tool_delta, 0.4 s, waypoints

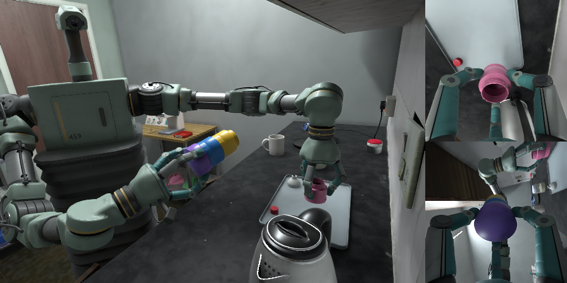R -55 200 485, 81 -25 53, -25 68 69, 63, tips 0 -41 146, 35 18 147, -33 19 146. L 256 339 553, -2 100 -1, 96 1 -29, 46, tips 0 29 146, 28 -16 145, -27 -17 146. Base. Camera 469, -2 31 95, 100 8 0

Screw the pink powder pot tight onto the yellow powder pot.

R502499500500500435485t499537485i463478481m539472475 L496428413549473425485t500467482i461523473m540524472 B500500500
